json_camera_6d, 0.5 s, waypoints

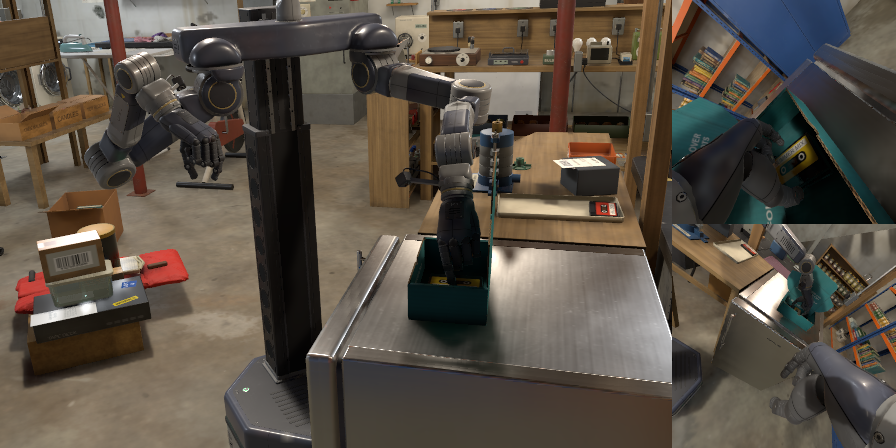R -273 -105 1381, 4 93 37, 94 8 -32, 19, tips 15 23 125, 15 70 125, 6 44 74, -10 40 66, -21 40 59. L 223 93 1251, 18 93 32, 25 -36 90, 46, tips 15 -5 124, 15 -88 125, 6 -43 70, -10 -41 60, -22 -40 55. Base. Camera 1438, -5 -93 -36
{"right": {"position": [-0.273, -0.105, 1.381], "rotation": [0.326, -0.363, 0.873, 0.945, 0.082, -0.318], "gripper": 0.019, "thumb": [0.015, 0.023, 0.125], "index": [0.015, 0.070, 0.125], "middle": [0.006, 0.044, 0.074], "ring": [-0.010, 0.040, 0.066], "little": [-0.021, 0.040, 0.059]}, "left": {"position": [0.223, 0.093, 1.251], "rotation": [-0.952, 0.086, 0.293, 0.245, -0.356, 0.902], "gripper": 0.046, "thumb": [0.015, -0.005, 0.124], "index": [0.015, -0.088, 0.125], "middle": [0.006, -0.043, 0.070], "ring": [-0.010, -0.041, 0.060], "little": [-0.022, -0.040, 0.055]}, "base": [0.000, 0.000, 0.000]}

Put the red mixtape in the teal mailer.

{"right": {"position": [-0.273, -0.105, 1.381], "rotation": [0.326, -0.362, 0.873, 0.945, 0.083, -0.318], "gripper": 0.018, "thumb": [0.015, 0.023, 0.125], "index": [0.015, 0.070, 0.125], "middle": [0.006, 0.044, 0.075], "ring": [-0.010, 0.040, 0.065], "little": [-0.021, 0.040, 0.059]}, "left": {"position": [0.213, 0.004, 1.260], "rotation": [-0.971, 0.121, 0.205, 0.149, -0.361, 0.921], "gripper": 0.046, "thumb": [0.015, -0.005, 0.124], "index": [0.015, -0.088, 0.125], "middle": [0.006, -0.043, 0.073], "ring": [-0.010, -0.040, 0.065], "little": [-0.022, -0.040, 0.058]}, "base": [0.000, 0.000, 0.000]}
